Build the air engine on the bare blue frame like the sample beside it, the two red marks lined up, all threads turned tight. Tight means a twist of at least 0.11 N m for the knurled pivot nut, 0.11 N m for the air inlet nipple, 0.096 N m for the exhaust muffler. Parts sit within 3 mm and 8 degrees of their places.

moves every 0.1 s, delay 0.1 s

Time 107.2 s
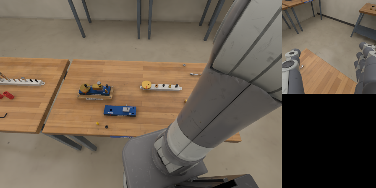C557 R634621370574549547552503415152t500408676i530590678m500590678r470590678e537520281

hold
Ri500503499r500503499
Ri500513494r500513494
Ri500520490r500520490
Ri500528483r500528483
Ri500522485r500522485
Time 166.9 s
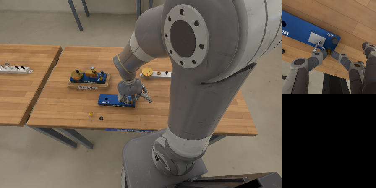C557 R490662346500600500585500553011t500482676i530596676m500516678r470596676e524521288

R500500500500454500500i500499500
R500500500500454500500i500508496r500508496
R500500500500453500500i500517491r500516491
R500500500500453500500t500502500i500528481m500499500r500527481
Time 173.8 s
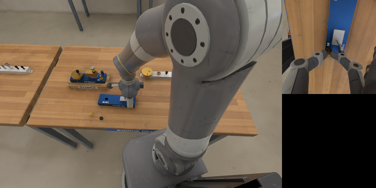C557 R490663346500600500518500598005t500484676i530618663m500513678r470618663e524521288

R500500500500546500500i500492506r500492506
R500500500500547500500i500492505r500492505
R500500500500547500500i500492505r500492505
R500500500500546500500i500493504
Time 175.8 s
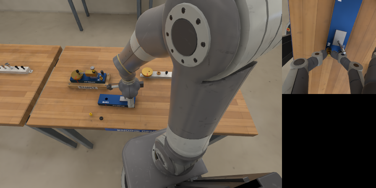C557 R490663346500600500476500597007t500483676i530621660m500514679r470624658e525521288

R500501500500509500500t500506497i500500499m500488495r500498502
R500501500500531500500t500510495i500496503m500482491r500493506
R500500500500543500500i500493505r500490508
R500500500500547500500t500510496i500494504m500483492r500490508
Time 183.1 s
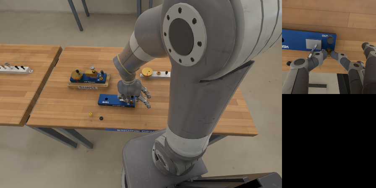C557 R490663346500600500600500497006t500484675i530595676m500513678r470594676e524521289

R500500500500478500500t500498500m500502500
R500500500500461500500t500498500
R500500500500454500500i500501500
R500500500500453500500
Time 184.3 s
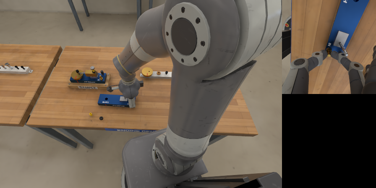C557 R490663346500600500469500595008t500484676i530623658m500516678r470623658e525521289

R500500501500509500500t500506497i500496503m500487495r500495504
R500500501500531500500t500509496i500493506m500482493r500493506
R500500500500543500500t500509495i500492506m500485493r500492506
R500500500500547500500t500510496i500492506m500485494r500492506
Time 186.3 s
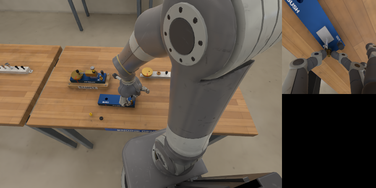C557 R490663346500600500552500585011t500482676i530605671m500516678r470605671e524521289

R501500500500453500500t500501500i500509494r500509494
R500500500500453500500t500505500i500517487m500496500r500517487
R499500500500453500500m500501501
R499500500499464500500t500502500
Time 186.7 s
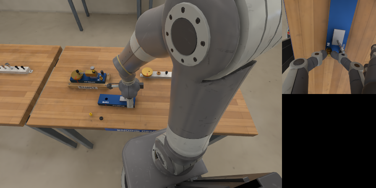C557 R490663346500600501482499598008t500484676i530621660m500515678r470621660e525521289

Rt500503498i500503497m500494497r500502498
R501500501500509500500t500506497i500497503m500487495r500496503
R501500501500531500500t500510495i500492506m500484493r500493506
R500500500500544500500i500491507r500492506
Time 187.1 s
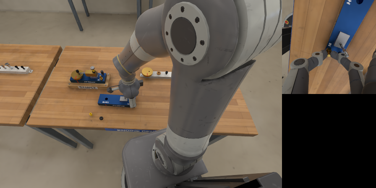C557 R490663346500600500499500600005t500484676i530618663m500513677r470619662e525521289

R500500500500547500500t500511495i500492506r500492506
R501500500500547500500t500510496i500492505r500492506
R501500500500547500500i500492505r500492505
R500500500500547500500i500492505r500492505
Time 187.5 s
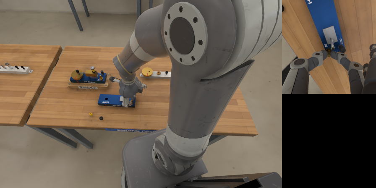C557 R490663346500600500559500581005t500485675i530609669m500513677r470611668e524521289

R500500500500547500500i500492505r500492505
R500500500500547500500i500492505r500492505
R500500500500547500500i500494503r500492504
R500500500500543500500
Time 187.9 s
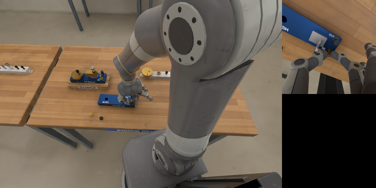C557 R490663346500600500598500520005t500485675i530600674m500513677r470601674e524521289

R500500500500526500500
R500500500500509500500i500497501r500496501
hold
hold
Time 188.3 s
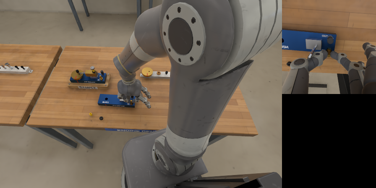C557 R490663346500600500600500496005t500485675i530596676m500513677r470595676e524521289

R500500500500498500500t500508497m500489496
R500500500500494500500t500503499m500496499r500501500
R500500500500478500500t500499500i500501500m500501500
R500500500500462500500t500498500m500502500
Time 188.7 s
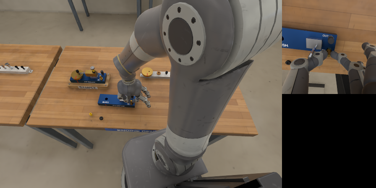C557 R490663346500600500599500513007t500484676i530596676m500514678r470595676e524521289

R500500500500454500500
R501500500500453500500
R500500500500453500500
R500500500500453500500
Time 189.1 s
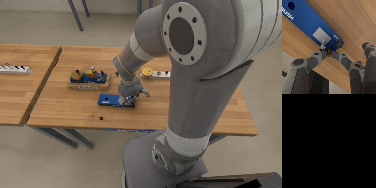C557 R490663346500600500559500580010t500482676i530597676m500516678r470595676e524521289

R500500500500453500500
R500500500500453500500t500499500i500507496r500508496
R500500500500453500500i500528481m500496500r500529481
R500500500500452500500t500502499i500526482m500498499r500527482
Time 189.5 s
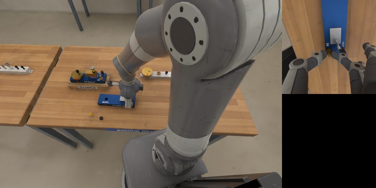C557 R490663346500600500500500600010t500482676i530606671m500515678r470605671e524521289

R499500500500464500500t500506498i500513491m500492497r500514491
R500500500499485500500t500510496i500494504m500486494r500495504
R501500500499509500500i500492506m500486494r500492506
R500500500500531500500t500507497i500492506m500488495r500492506
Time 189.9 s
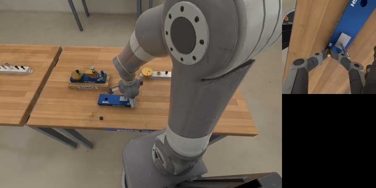C557 R490663346500600500475500597006t500484675i530615665m500513677r470615665e524521289

R500500500500544500500t500504499i500492505m500493497r500492505
R500500500500547500500t500505499i500492505m500491497r500492505
R500500500500547500500t500507498i500492505m500489496r500492505
R501500499500547500500t500509497i500492505m500487495r500492505
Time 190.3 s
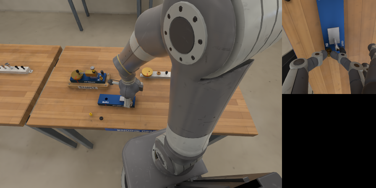C557 R490663346500600500551500586006t500484675i530605671m500513677r470605671e524521289

R500500499500547500500i500492505r500492505
R500500500500547500500t500510496i500492504m500486494r500492504
R500500500500547500500r500495502
R500500500500547500500r500497501
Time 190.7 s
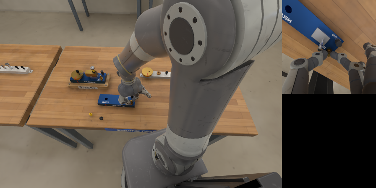C557 R490663346500600500592500538005t500485675i530597675m500513677r470597675e524521289

R500500500500544500500i500498501r500498501
R500500500500527500500
R500500500500509500500
Rt500508497i500499500m500488495r500499500
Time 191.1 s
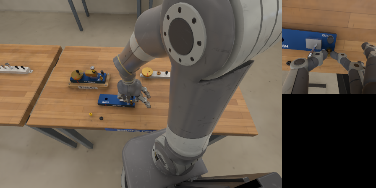C557 R490663346500600500600500497005t500485675i530595676m500513677r470595676e524521289

Rt500507497m500490496
Rt500505498m500492497
R500500500500499500500t500502499m500497499
R500500501500495500500t500499500i500501500m500501500r500501500
R500500501500479500500t500498500m500502500
R500501500500462500500t500497500m500503500
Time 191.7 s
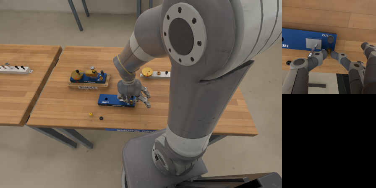C557 R490663346500600500600500505008t500483675i530595676m500514678r470595676e524521289

R500502500500454500500t500496500m500504500
R500502500500454500500t500493500i500514492m500507500r500514492
R500505500500462500500i500519489r500519489
R500508500500472500500i500520488r500520488
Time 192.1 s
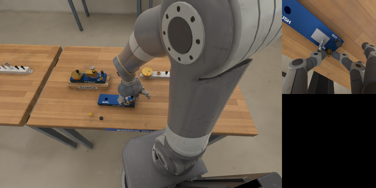C557 R490664346500600500575500566018t500478675i530602673m500520677r470602673e524521290

R500509500500484500500i500517488r500516488
R500507500t500503500i500512490m500498500r500512490
Rt500504500m500496500
R500501500
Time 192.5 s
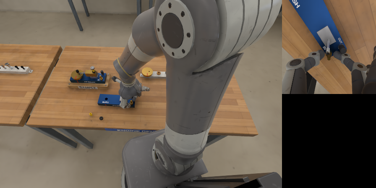C557 R490667346500600500560500580020t500478675i530623658m500521677r470623658e522522293

Rt500504501m500497501
Rt500499501m500497501
Rt500499500m500496501
Rm500495500
Rm500495500
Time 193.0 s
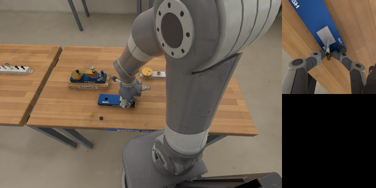C557 R490667346500600500560500580016t500478676i530624657m500517678r470624657e522522292

R500502499t500505499i500500501m500495498
Rt500514495i500497503m500481492r500497503
Rt500522491i500493506m500469484r500494505
Rt500524489i500493506m500465481r500493506
Ri500492506r500492506
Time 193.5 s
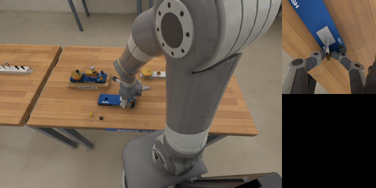C557 R490667346500600500560500580011t500481675i530620661m500515677r470621660e522522292

Ri500492506m500465481r500492506
Ri500492506r500492506
Ri500492505r500492505
Ri500492505r500492505
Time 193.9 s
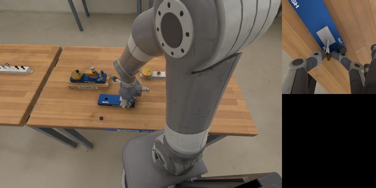C557 R490668346500600500560500580010t500481675i530610668m500515677r470610668e522522293

R500501499500501500500i500492505r500492505
R500501499500510500500i500492505r500492505
R500501499500521500500i500492504r500492504
R500501500500526500500r500493504
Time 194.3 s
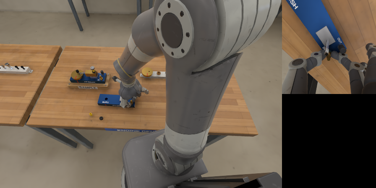C557 R490668346500600500571500570011t500481675i530600674m500515677r470601674e522522292

R500501501500527500500
R500501501500528500500i500497501r500496502
R500501501501527500500
R500501501501519500500
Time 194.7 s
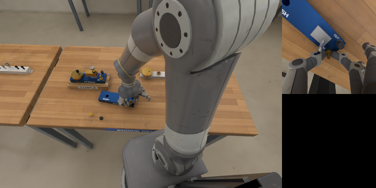C557 R490668345500600499592500538009t500481675i530596676m500513677r470595676e522522293

hold
Rt500518492m500476487
hold
Rt500499503i500530481m500504505r500530480
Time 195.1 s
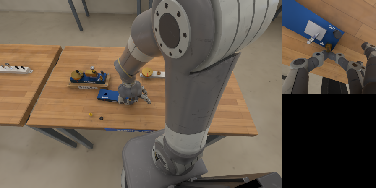C557 R490668346500600500595500532000t500488673i530595676m500505673r470594677e522522292

hold
Rt500501502m500502503
Rt500495500m500511501r500509493
R500500500500499500500t500491500i500502498m500517501
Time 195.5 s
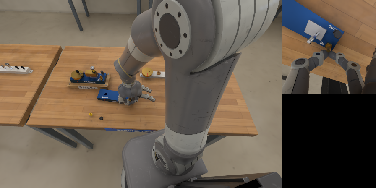C557 R490668346500600500595500531000t500485676i530623658m500508677r470624657e522522292

hold
R501497501m500512501
R501494501500501500500t500497500i500503497m500502500
R500490500m500499500
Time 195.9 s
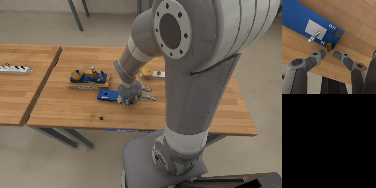C557 R490667346500600500595500532023t500477676i530622659m500524678r470625657e523522291

R499489500
R500493500
Rm500499500
hold
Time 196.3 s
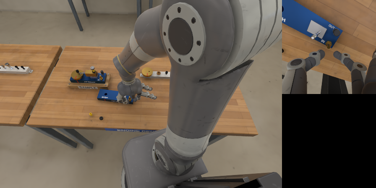C557 R490663346500600500595500532022t500477676i530622659m500522678r470625657e524521289

hold
R495500510500499500500t500504500i500502498m500495500
R491500518500496500500t500503499m500496499r500499501
R493501514500482500500t500503500m500497500r500501500
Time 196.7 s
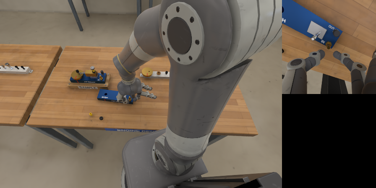C557 R489663349500600500594500533019t500478676i530622659m500520678r470625657e522522292

R498500504500468500500t500503499m500496499r500499501
R501499500500462500500t500507498i500499500m500490497r500495504
R500499500500461500500t500501500i500503497m500498500r500499500
R499500501500462500500t500503499i500502498m500495498r500501499
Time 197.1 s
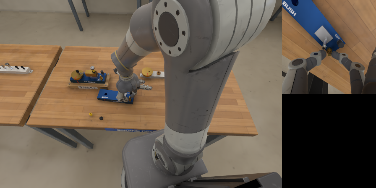C557 R488663351500600500568500573009t500482675i530619662m500515677r470620662e522522293

R500500500500465500500t500505498i500500499m500490496r500501500
R500500499500479500500t500508497i500496503m500487494r500496503
R500500499500498500500i500494505r500493505
R500500499500522500500t500507498i500496503m500487495r500492506
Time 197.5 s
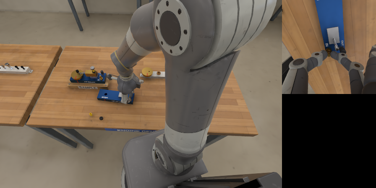C557 R488663351500600500534500594006t500485674i530613666m500513676r470617664e522522293

R500500499500541500500i500497502r500492505
R500500500500548500500i500497502r500492505
R500500500500549500500i500497502r500493504
R500500500501549500500t500507497i500497502m500487495r500492504
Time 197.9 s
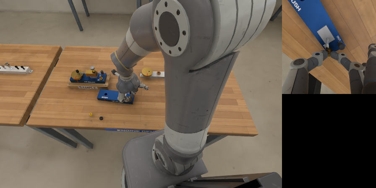C557 R488663351500600499582500558005t500485675i530609669m500513676r470607670e522522293

R500501500501549500500
R500501500500539500500r500493503
R500501501500519500500r500493503
R500501501500505500500
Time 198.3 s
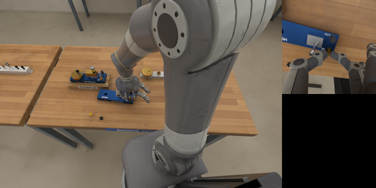C557 R488663351500600500600500497004t500485674i530607671m500512676r470597675e521522293

hold
hold
R500500502500498500500t500504499m500493498
R500500502500495500500t500501500m500499500r500501500
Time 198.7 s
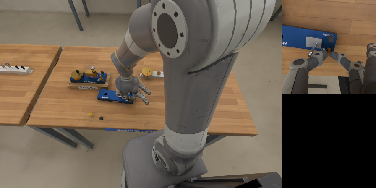C557 R488663351500600500600500497004t500485675i530607671m500512676r470595676e521522293

R500501502500485500500t500499500m500501500
R500501502500474500500t500497500m500502500
R500502501500468500500t500496500m500503500
R500503501500468500500t500494500i500504497m500506500r500506497
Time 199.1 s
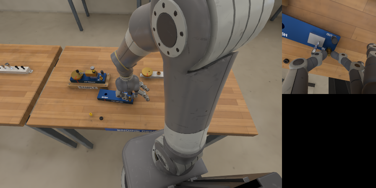C557 R488664351501600500593500536011t500481675i530607671m500516677r470596676e521522293

R500506500500474500500t500494500i500510493m500507500r500517491
R500508500500482501500t500495501i500510493m500506501r500519489
R500508500500490501500i500510492r500516489
R500507500500497500500t500503501i500510491m500498501r500515488
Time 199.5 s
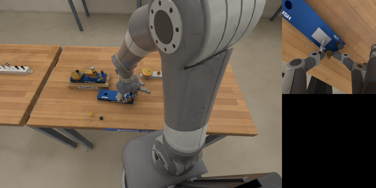C557 R488667352500600500582500557022t500476675i530617664m500522678r470614666e520523296

Ri500508493m500496500
Rt500505500
R500501500t500500499m500496501
Rt500499499m500496500
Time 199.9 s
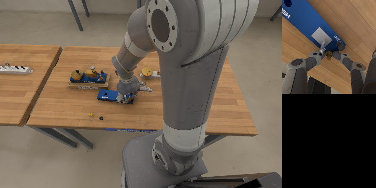C557 R488667352500600500582500558019t500478676i530623659m500520678r470624657e520523296

hold
Rm500495500
hold
Rm500495500
Rm500494500
hold
Rt500504499i500501499m500492497r500499501
Rt500506498i500499501m500490495r500496504
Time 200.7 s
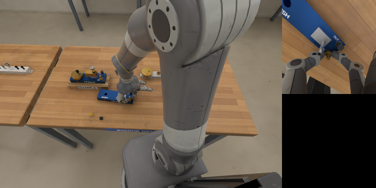C557 R488667352500600500582499557016t500477676i530623658m500516679r470625657e520523296

Rt500507498i500497502m500488495r500494505
Rt500507498i500497503m500488495
Ri500497502m500487495r500496503
Rt500507498i500495504m500486495r500495504
Rt500508497i500495504m500485494r500494504
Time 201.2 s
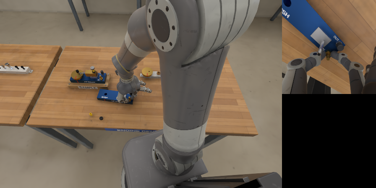C557 R488667352500600500582500557012t500479675i530619662m500515678r470618662e520523296

Rt500509497i500494504m500484493r500494504
R500501500500502500500
R500501500500511500500t500510497i500496502m500482493r500497502
R500501500500521500500t500511496i500496503m500481492r500497502
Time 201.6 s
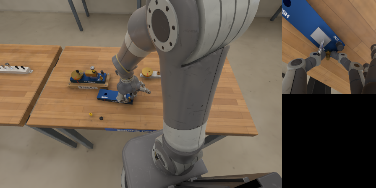C557 R488667352500600500586500551012t500479675i530612667m500514677r470611667e520523296

R500501500500526500500t500512496i500496503m500480492r500496503
R500501500500525499500i500496503m500479491
R500501500500516499500t500513495i500496502m500478490r500497502
hold
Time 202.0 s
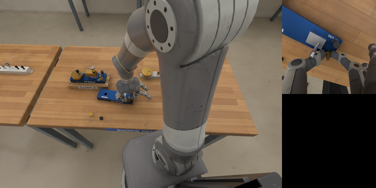C557 R488667351500600500597500522011t500479675i530607670m500514678r470608670e519523296

Rt500515494i500497501m500476488r500497502
hold
Rt500512495i500499501m500481491r500498501
Rt500504499i500501500m500493498r500500499
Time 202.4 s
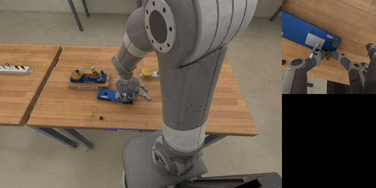C557 R487667351500600500598500522011t500479675i530604671m500514678r470605671e519523296

R501501501500500500500t500499500m500501500r500502499
Rt500498500m500502500
R500500500500502500500t500497500m500503500
R500496500t500496500m500504500
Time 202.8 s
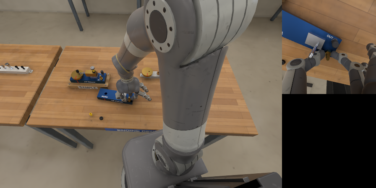C557 R488667351500600500598500522016t500477675i530605671m500516678r470607670e519523296

R500491500
R500485500t500499500i500505496m500506500r500505497
R500483500t500501500i500512492r500511492
R500489500i500514490r500511491
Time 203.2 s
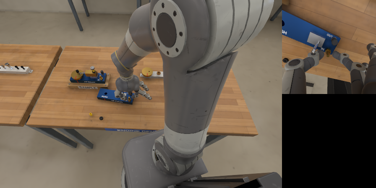C557 R488662351500600500598500521024t500474675i530610668m500521678r470612667e522522292

Ri500513491r500510492
R500500500t500500501i500508494r500508493
Ri500505496r500506495
Rt500499501
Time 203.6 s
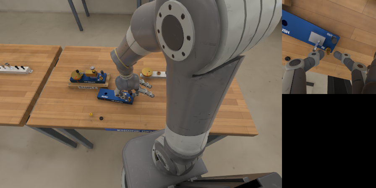C557 R488661351500600500598500521025t500475676i530624658m500523678r470623658e522522291

Rt500490504m500510503
Rt500469507i500501499m500531506
Rt500447504m500551504
Rt500443497m500551498
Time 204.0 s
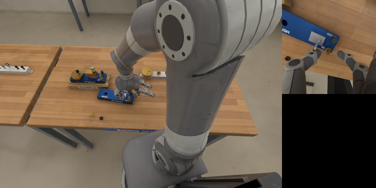C557 R488661351500600500598500521098t500440683i530623659m500561684r470624657e522522291

Ri500502498m500539494
hold
Rt500489496m500510497
Rt500495498i500503497
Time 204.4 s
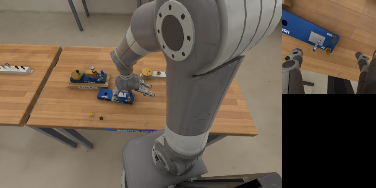C557 R488661351500600500598500521152t500410677i530623659m500589679r470624657e522522291

R500499501t500501499i500502498m500497500
R500492501t500511499m500489500
R501485500m500489500
R501480500t500510499m500490499
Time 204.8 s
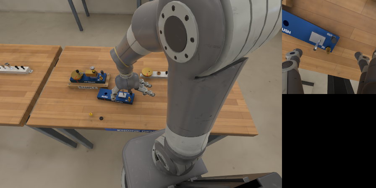C557 R488656351500600500598500521137t500419676i530622660m500579679r470624657e524521289

R501479502500499500500t500508499m500490499
R501477503t500507500m500489500
R502475504500499500500t500506500m500488500
R503473506501498500500t500507500m500488500
